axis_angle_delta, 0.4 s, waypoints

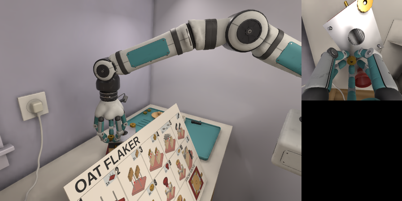R 631 418 905, -1 0 -100, -81 59 0, 32, tips 0 -24 147, 23 -8 146, 14 19 147, -14 19 147, -23 -7 146. Base. Camera 166 722 1259, 62 -70 -36, -73 -68 4

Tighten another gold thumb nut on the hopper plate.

position: 0.0 0.0 0.0; rotation: 0.01 0.00 1.00 43.4; gripper: 1.7; thumb: 0.0 0.9 0.0; index: -0.8 0.3 0.1; middle: -0.5 -0.6 0.0; ring: 0.5 -0.6 0.0; little: 0.8 0.3 0.1
base: 0.0 0.0 0.0
